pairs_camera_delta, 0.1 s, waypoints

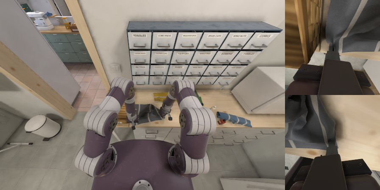R 190 199 885, 0 62 78, 89 -36 28, 0. L -79 253 843, 0 62 78, 100 1 -1, 2. Base. Head 0 52. Camera 830, 0 -62 -78

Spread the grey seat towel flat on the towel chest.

R: position x=+1 y=+2 z=+1 rotation rx=-0.2 ry=+0.3 rz=+0.6 grip=+3 | L: position x=+0 y=+2 z=+2 rotation rx=+0.1 ry=+0.0 rz=+0.2 grip=+1 | base forward=+0 left=+1 turn_left=+0.0 | head pan=-0.3 tilt=+0.0
